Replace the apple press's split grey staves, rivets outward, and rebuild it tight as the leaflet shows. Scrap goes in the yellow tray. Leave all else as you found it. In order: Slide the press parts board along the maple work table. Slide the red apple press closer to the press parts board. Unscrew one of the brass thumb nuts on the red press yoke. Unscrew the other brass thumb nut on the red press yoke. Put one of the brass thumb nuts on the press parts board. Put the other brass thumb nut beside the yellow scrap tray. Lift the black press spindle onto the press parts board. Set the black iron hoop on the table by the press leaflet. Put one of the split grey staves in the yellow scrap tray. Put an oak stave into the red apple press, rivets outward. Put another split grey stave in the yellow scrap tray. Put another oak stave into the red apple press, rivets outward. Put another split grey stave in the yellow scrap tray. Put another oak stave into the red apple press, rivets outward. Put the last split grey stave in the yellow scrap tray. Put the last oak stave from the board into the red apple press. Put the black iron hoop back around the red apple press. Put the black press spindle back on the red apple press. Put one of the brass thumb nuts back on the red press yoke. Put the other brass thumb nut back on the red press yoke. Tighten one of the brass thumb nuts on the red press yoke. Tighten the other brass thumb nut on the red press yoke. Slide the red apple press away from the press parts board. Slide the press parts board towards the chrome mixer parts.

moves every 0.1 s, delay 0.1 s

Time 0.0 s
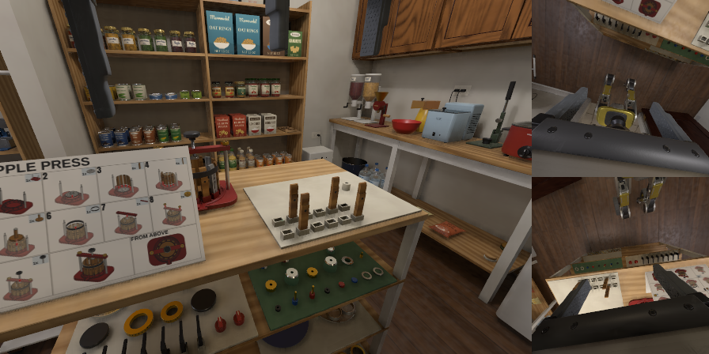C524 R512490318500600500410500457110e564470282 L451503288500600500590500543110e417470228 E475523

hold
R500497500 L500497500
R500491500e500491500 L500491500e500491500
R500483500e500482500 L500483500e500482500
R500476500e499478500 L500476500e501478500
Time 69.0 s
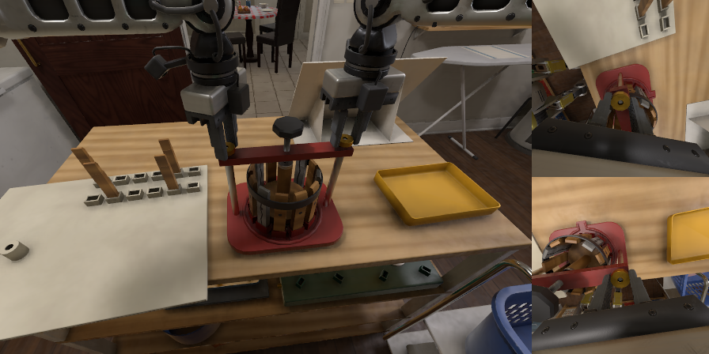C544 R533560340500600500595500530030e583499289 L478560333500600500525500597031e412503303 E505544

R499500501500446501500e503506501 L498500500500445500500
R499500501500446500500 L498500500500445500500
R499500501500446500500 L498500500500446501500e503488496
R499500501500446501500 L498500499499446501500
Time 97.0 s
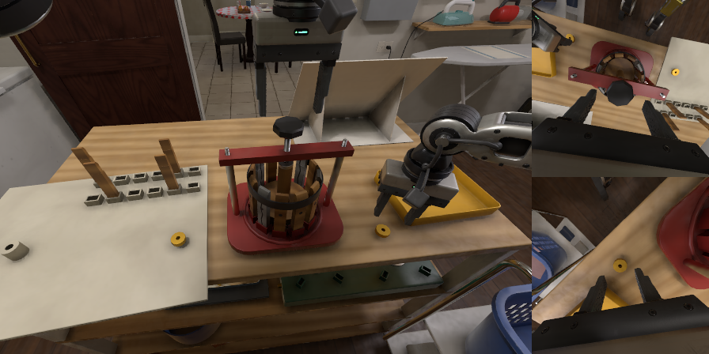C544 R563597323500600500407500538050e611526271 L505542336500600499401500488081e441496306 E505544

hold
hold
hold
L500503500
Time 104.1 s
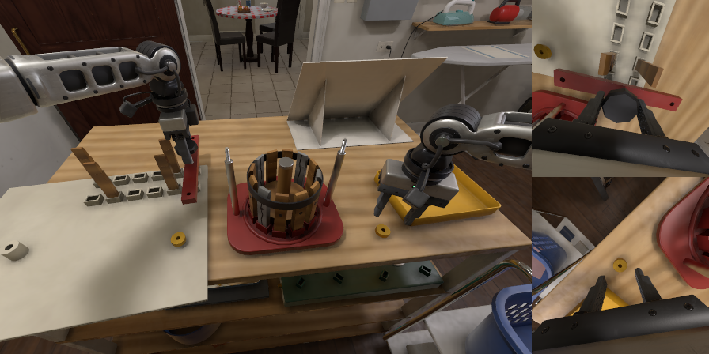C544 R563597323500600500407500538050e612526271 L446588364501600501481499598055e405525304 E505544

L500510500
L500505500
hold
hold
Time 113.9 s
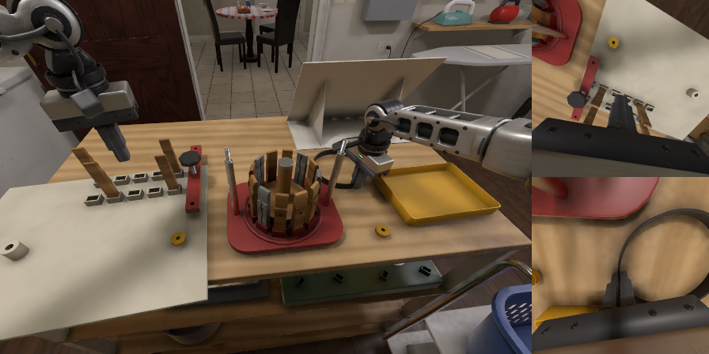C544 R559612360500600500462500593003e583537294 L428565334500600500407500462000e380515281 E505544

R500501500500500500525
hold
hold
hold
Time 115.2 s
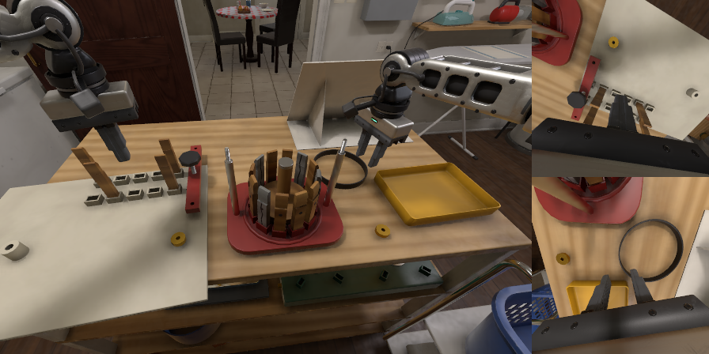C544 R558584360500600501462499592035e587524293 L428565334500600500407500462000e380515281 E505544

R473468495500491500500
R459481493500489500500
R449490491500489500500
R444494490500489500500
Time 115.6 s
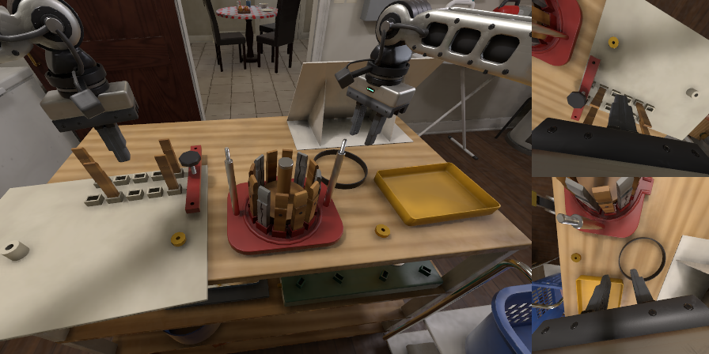C544 R547569358500600500450500587035e582516294 L428565334500600500407500462000e380515281 E505544

R443495489500488500500
R443495489500489500500
R444495490500489500500
R444497490500489500500
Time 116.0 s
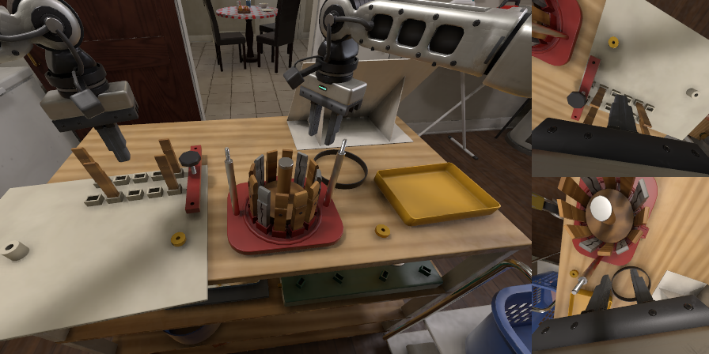C544 R522567353500600501436500577035e570515299 L428565334500600500407500462000e380515281 E505544

R445499490500489500500
R449502490500490501500
R462506493500492501500
R476509496500495500500
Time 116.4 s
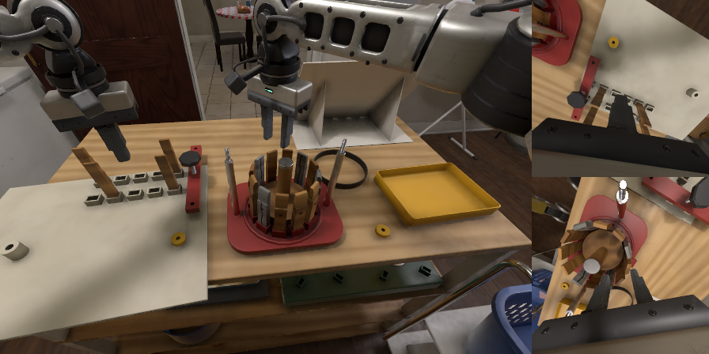C544 R498566349500600500424500565035e553515301 L428565334500600500407500462000e380515281 E505544

R488508498500498500500
R496505499
hold
hold
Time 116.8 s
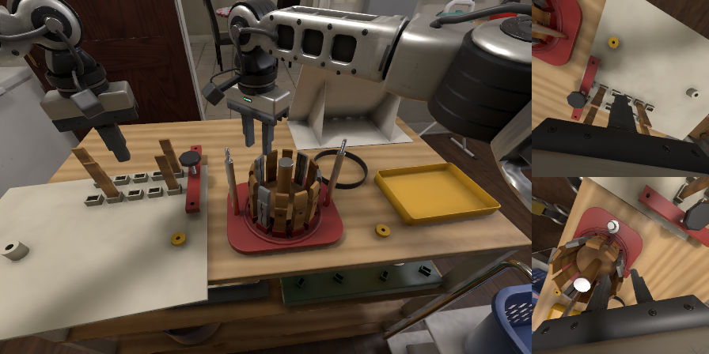C544 R491569347500600500421500561035e547516301 L428565334500600500407500462000e380515281 E505544

hold
hold
R500503501
R501507501
R501512500
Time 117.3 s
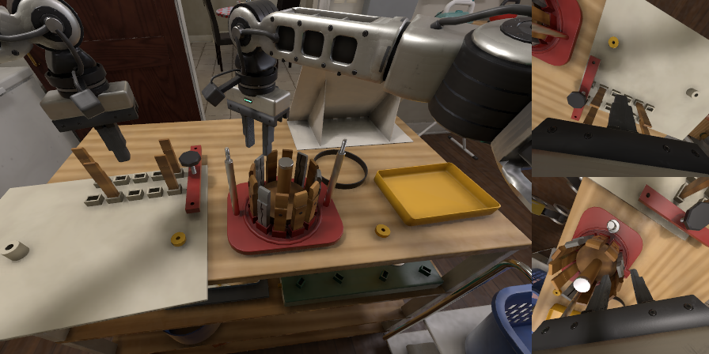C544 R492570347500600500421500562035e547517302 L428565334500600500407500462000e380515281 E505544

R501516500
R500518500
R500518500
R500513501
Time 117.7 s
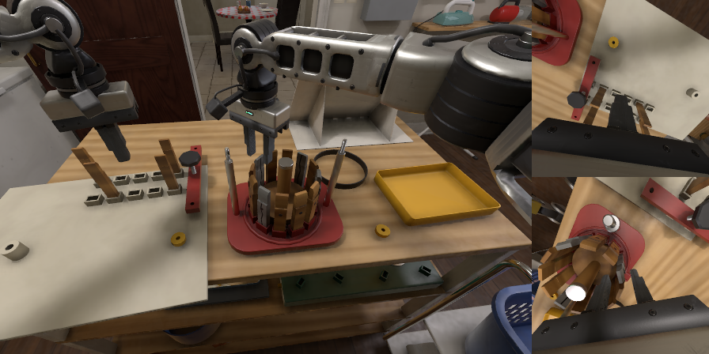C544 R492576347500600500421500562035e548520302 L428565334500600500407500462000e380515281 E505544

R501508501
R500504500
hold
hold
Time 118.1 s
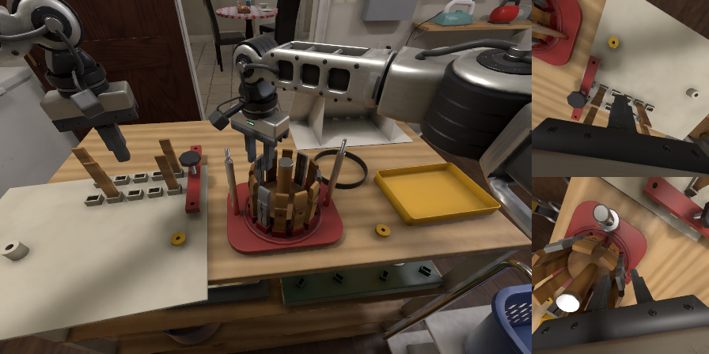C544 R492581348500600500421500562035e548522302 L428565334500600500407500462000e380515281 E505544

R500500500500500500465
hold
hold
hold
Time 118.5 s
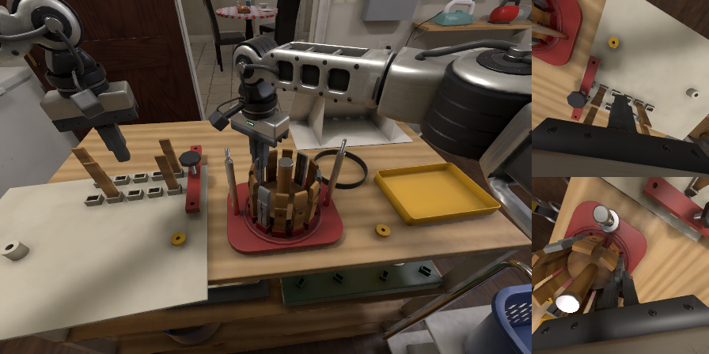C544 R492581348500600500421500562009e548522302 L428565334500600500407500462000e380515281 E505544

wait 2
R500495500 L501500503500507500500
R500489500 L502500506500515500510
R500480500 L503501510500527500500
R500471500 L504502513500537500506
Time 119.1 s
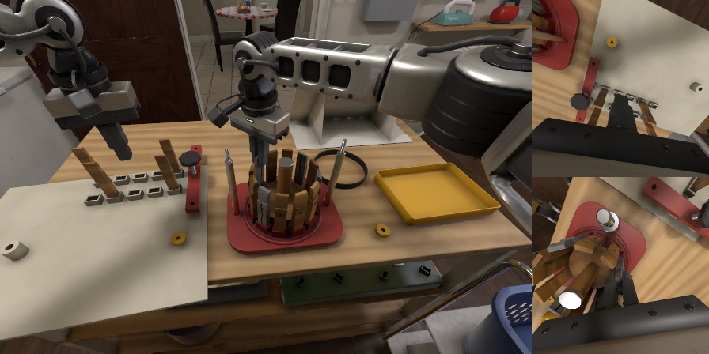C544 R492578348500600500421500562009e548521302 L428565336500600500404500473010e381515282 E505544

R500461500 L505503515500542500500
R500455500 L506502516501544500507e510497511
R500451500e491473494 L506502516501545500500
R500450499 L506501517500546499507
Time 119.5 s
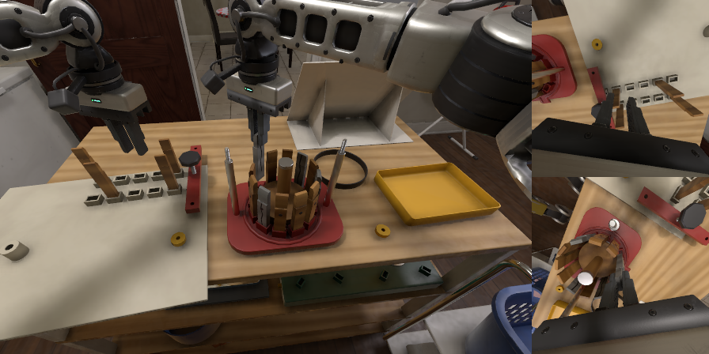C544 R492562348500600500421500562009e547513301 L430566342500600500406500533023e385515287 E505544

R500453499499501500500 L505503516500546500500
R500457500499503500500 L505503516501544500506
R502458500498508502500 L505505515500540500500
R508460499497514503500 L505507512500533500500
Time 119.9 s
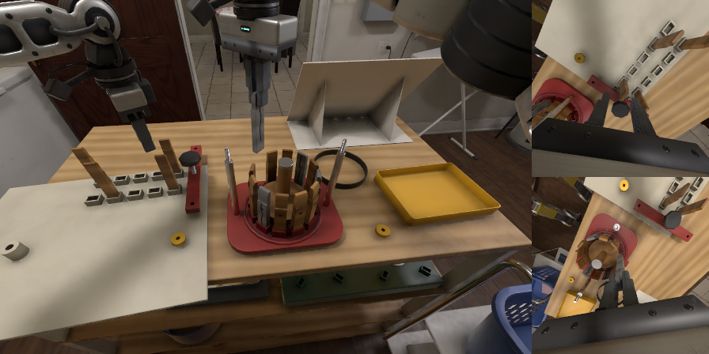C544 R492541348500600499422500563009e541503297 L433567349500600500448500585036e389516292 E505544

R521470498496520505500 L503510507500521500500
R535481497495525507500 L501511503501511500500
R547491498494527508500 L501509501
R553498498495527508500 L501505501
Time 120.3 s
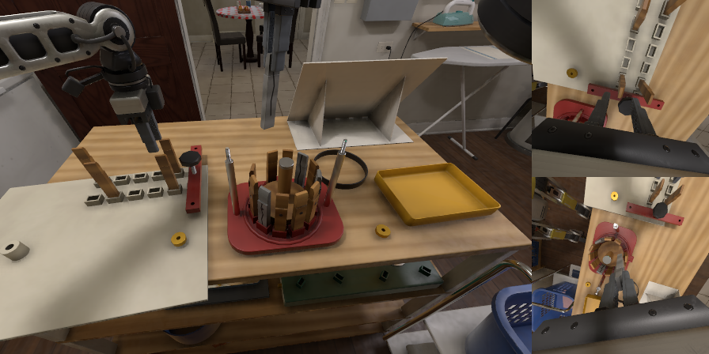C544 R501528347491599495444499583009e548498296 L434571353500600500481500598036e392518294 E505544

R554500498496527509500
R555499498497528509500
R555499498498528509500
R554500499499527509500
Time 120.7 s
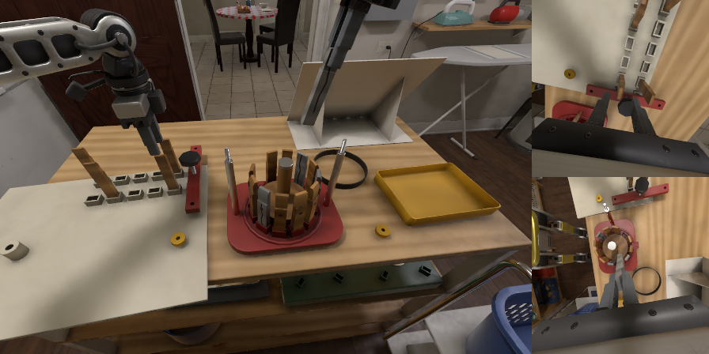C544 R524527346476597496483500599009e576500293 L434573353500600500481500598036e392518294 E505544

R553503500500527509500e550511472
R552507500501527509500e547511468
R548516501503527509500
R544527502504528509500
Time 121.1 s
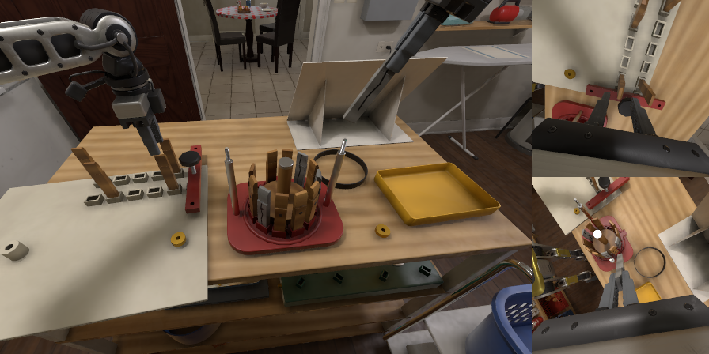C544 R548528346463592510525500597009e598505281 L434573353500600500481500598036e392518294 E505544

R541536502504528508500
R540540502505527508500
R540541502506527507500
R541541502507528507500
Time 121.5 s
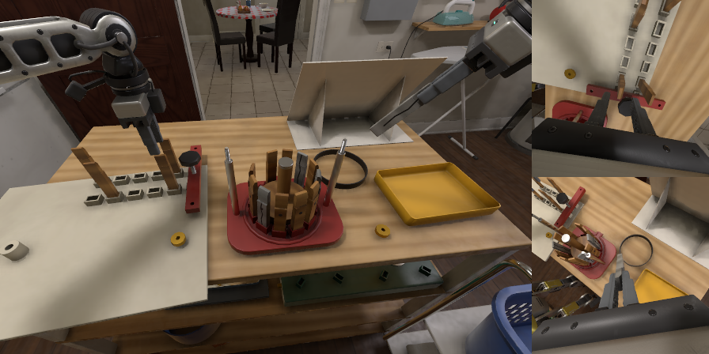C544 R567543346460586532563500578009e615516265 L434573353500600500481500598036e392518294 E505544

R541540503508528506500
R540541502508527505500
R536541502508526504500
R529541502507524503500
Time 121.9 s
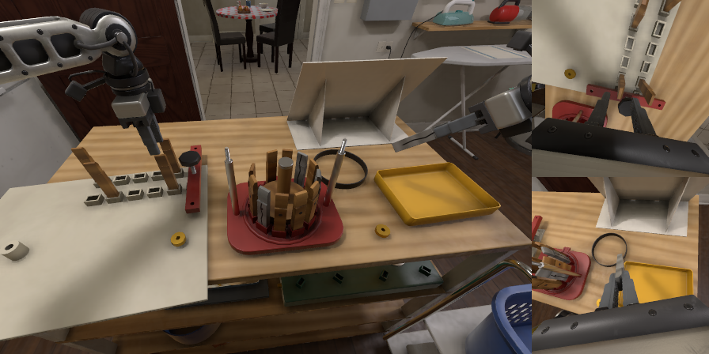C544 R583559347470579554587500549009e622525248 L434572353500600500481500598036e392518295 E505544

R517535502506518502500
R507527501504512501500
R502516500502506500500
R501507500
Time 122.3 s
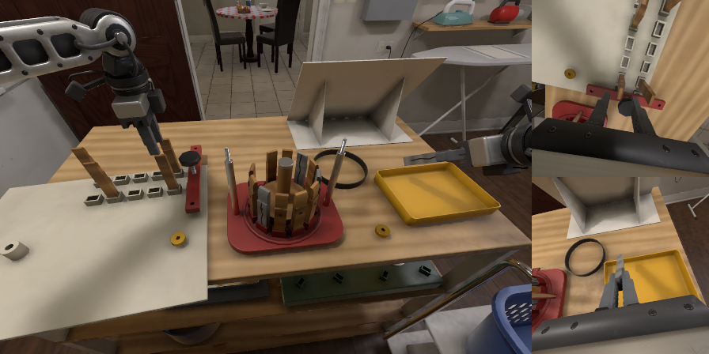C544 R593577348487571569598500518009e624529242 L434573353500600500481500598036e392518294 E505544

hold
hold
hold
R500506500500501500507
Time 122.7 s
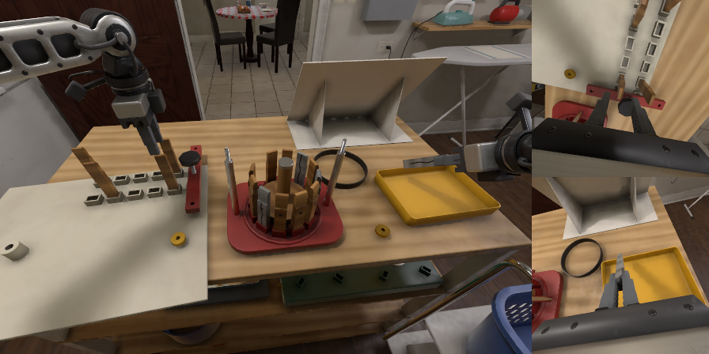C544 R594578348488571570599500517009e624529242 L434573353500600500481500598036e392518295 E505544

R500513499
R500520499
R500523499e499502505
R500522498e499501504
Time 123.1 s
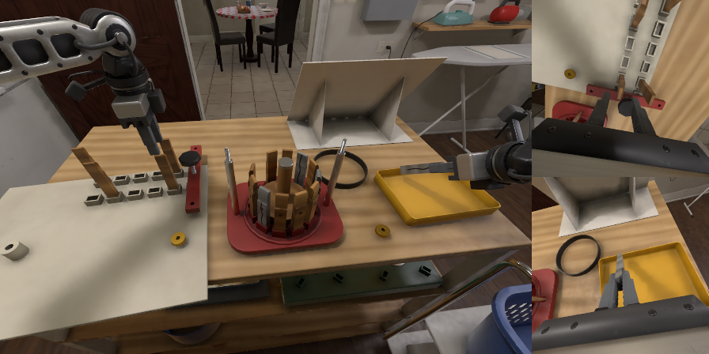C544 R594584348489571570599500516009e624531243 L434573353500600500481500598036e392518295 E505544

R501518497
R501519492
R502520489
R502523486499500500507
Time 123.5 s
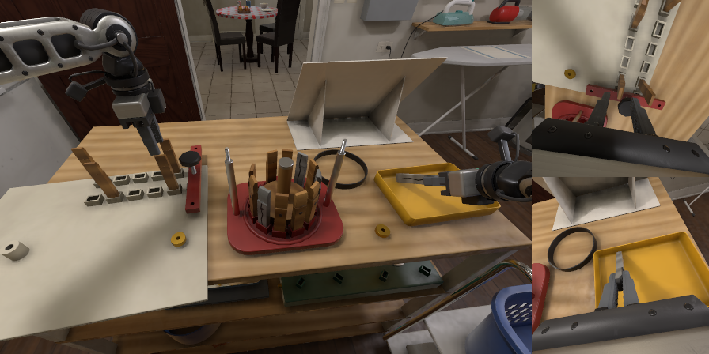C544 R594594346489570570599500516010e624532243 L434573353500600500481500598036e392518295 E505544

R502524487
R501523490
R501522491
R501519493
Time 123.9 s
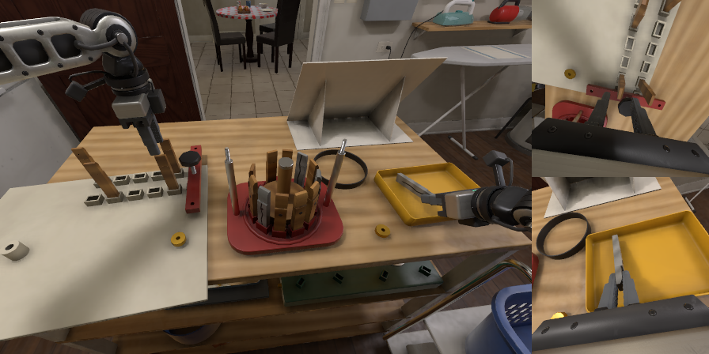C544 R595603340489570570599500516010e624534241 L434573353500600500481500598036e392518295 E505544

R500514496499500500512
R500508498
hold
hold
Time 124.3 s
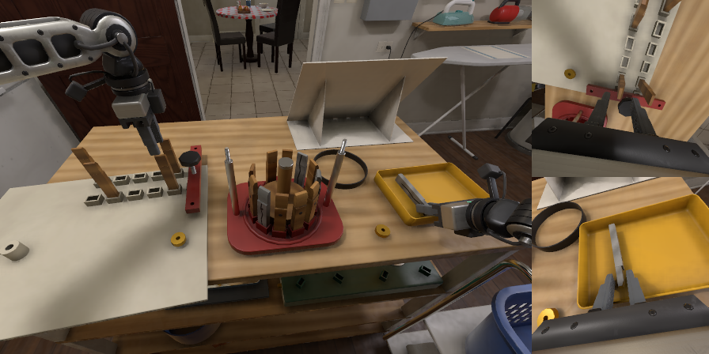C544 R595609339489571570599500516022e624535241 L434573353500600500481500598036e392518295 E505544

hold
L500503500
L500507500
L499512500
L499517500
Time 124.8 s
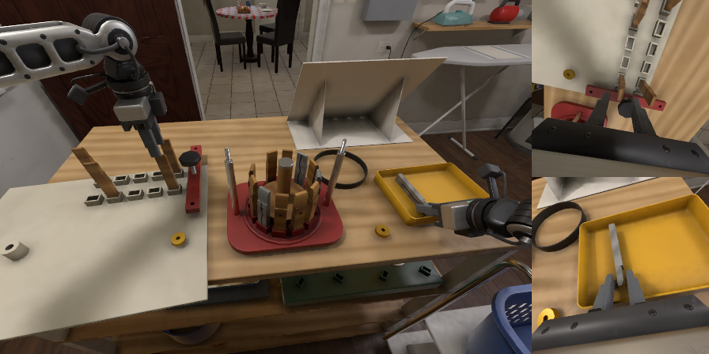C544 R595609339489571569599500516022e624535241 L434575353500600500481500598036e392519295 E505544

L499519500499500500500
L500518500
L500513501
L500508500
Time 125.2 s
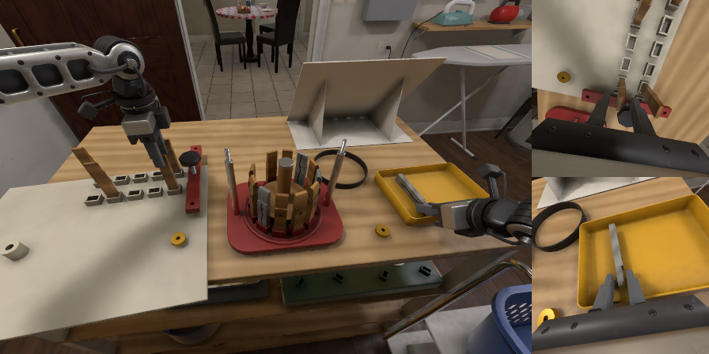C544 R595609339489571569599500516022e624535241 L434582353500600499481501598036e392522295 E505544

L500504500
hold
hold
L500500500500499500464
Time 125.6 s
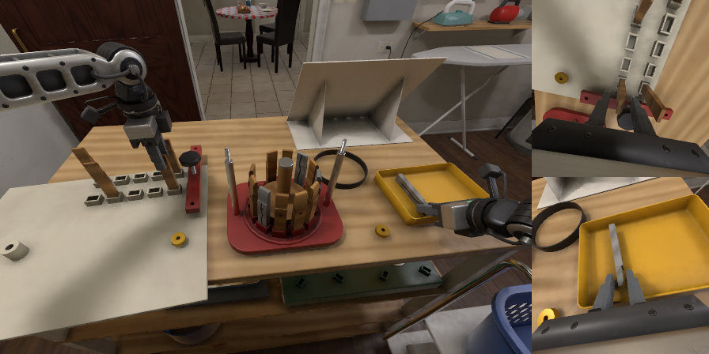C544 R595609339489571569599500516022e624535241 L434584353500600499481501598036e392523295 E505544

hold
hold
hold
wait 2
L500494500
